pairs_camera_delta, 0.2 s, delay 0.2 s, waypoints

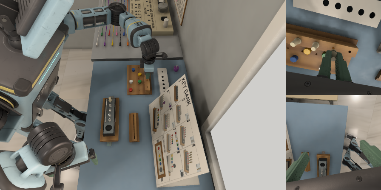R -206 223 586, -2 57 82, -94 26 -20, 110. L 26 -111 1074, -3 56 83, 5 83 -55, 11. Base. Camera 920, 2 -56 -83

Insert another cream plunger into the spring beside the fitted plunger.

R: position x=-1 y=+1 z=+0 rotation rx=-0.1 ry=-0.4 rz=-0.3 | L: position x=-9 y=-9 z=-31 rotation rx=-0.2 ry=+0.4 rz=+0.4 grip=-11 | base forward=+0 left=+0 turn_left=+0.0
